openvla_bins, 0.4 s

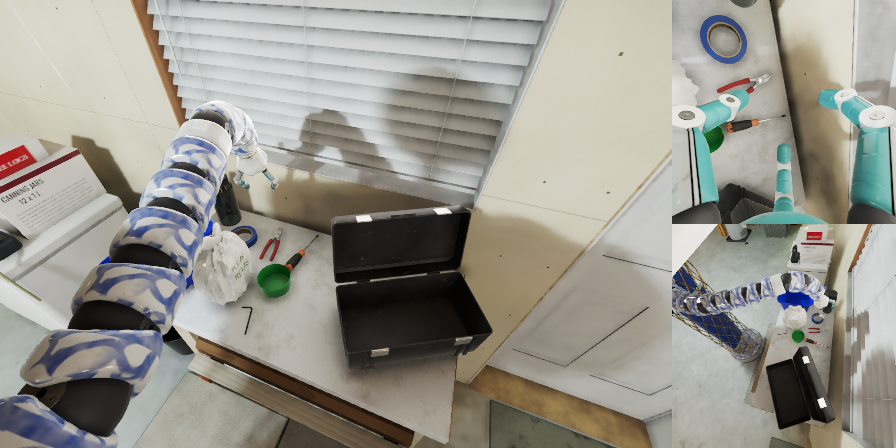R -246 -148 952, 0 35 94, 87 -46 17, 80, tips 0 -48 147, 42 24 147, -42 24 147. Camera 864, 0 -73 -69

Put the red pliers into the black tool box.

128 152 150 128 128 128 145 128 128 128 128 128 128 128 128 128
